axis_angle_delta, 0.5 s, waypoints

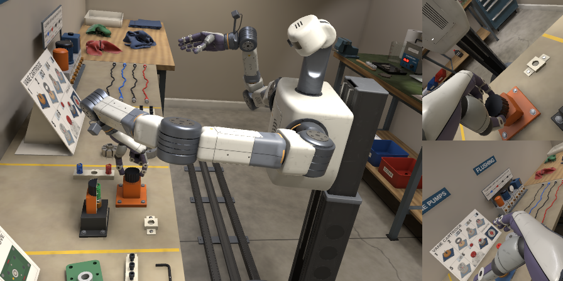R 427 -377 367, 80 49 -35, 54 -84 5, 96, tips 15 -12 123, 21 106 124, 4 106 125, -13 107 122, -28 104 102. L 540 102 91, -1 0 -100, 100 1 -1, 27, tips 17 -18 124, 14 -75 126, 7 -45 63, -10 -42 56, -22 -42 51. Base. Camera 362 1142 724, -4 -90 -44, -99 -1 11

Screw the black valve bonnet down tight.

right position: 0.0 0.0 0.0
left position: 0.0 -0.1 -0.1; rotation: -0.01 -0.06 1.00 5.5; gripper: 3.3; thumb: -0.1 0.4 0.0; index: 0.0 -0.4 0.0; middle: 0.0 0.1 1.0; ring: 0.0 0.2 0.6; little: 0.1 0.3 0.7
